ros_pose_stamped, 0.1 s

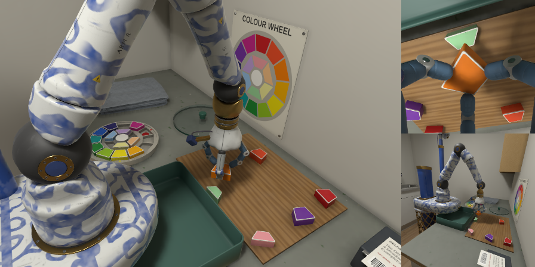R 438 31 110, 1 0 -100, 71 70 1, 39, tips 0 -27 132, 24 14 132, -24 14 132. Base. Camera 71 -413 614, 45 69 -56, 85 -53 3
pose: {position: {x: 0.4375, y: 0.0314, z: 0.1097}, orientation: {x: 0.384, y: 0.923, z: 0.001, w: 0.007}}
gripper: {position: 0.0393}
thumb: {thumb_x: 0.0000, thumb_y: -0.0269, thumb_z: 0.1324}
index: {index_x: 0.0243, index_y: 0.0144, index_z: 0.1323}
middle: {middle_x: -0.0242, middle_y: 0.0136, middle_z: 0.1323}
base: {forward: 0.0000, left: 0.0000, turn_left: 0.000}

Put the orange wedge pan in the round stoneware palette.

pose: {position: {x: 0.4162, y: 0.0929, z: 0.1174}, orientation: {x: 0.254, y: 0.967, z: -0.001, w: 0.006}}
gripper: {position: 0.0245}
thumb: {thumb_x: 0.0000, thumb_y: -0.0219, thumb_z: 0.1302}
index: {index_x: 0.0164, index_y: 0.0112, index_z: 0.1283}
middle: {middle_x: -0.0162, middle_y: 0.0095, middle_z: 0.1282}
base: {forward: 0.0000, left: 0.0002, turn_left: 0.000}
